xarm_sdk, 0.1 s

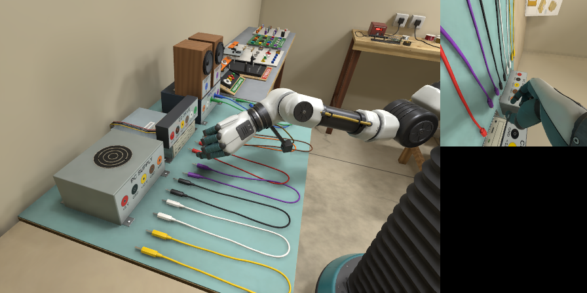R 727 -179 62, 74 -36 -56, 48 87 7, 8, tips 16 30 124, 15 63 125, 6 43 74, -10 40 66, -21 39 59. Base. Camera 776 351 464, -13 -80 -59, -99 12 6
arm.set_servo_cartesian([727.4, -179.5, 62.0, 172.6, 55.5, 144.9])
arm.set_gripper_position(72)
arm.move_thumb(15.5, 30.1, 124.0)
arm.move_index(15.2, 63.1, 125.2)
arm.move_middle(6.3, 43.3, 74.1)
arm.move_ring(-9.6, 40.0, 65.7)
arm.move_little(-21.2, 38.7, 59.4)
base.move(0.0, 0.0, 0.0)

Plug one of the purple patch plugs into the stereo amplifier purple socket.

arm.set_servo_cartesian([726.5, -181.3, 34.5, 172.6, 56.1, 145.4])
arm.move_thumb(16.3, 29.9, 124.1)
arm.move_index(15.0, 63.0, 125.1)
arm.move_middle(6.1, 43.3, 73.9)
arm.move_ring(-9.7, 40.2, 65.2)
arm.move_little(-21.0, 38.8, 59.6)
base.move(0.2, -0.1, 0.0)
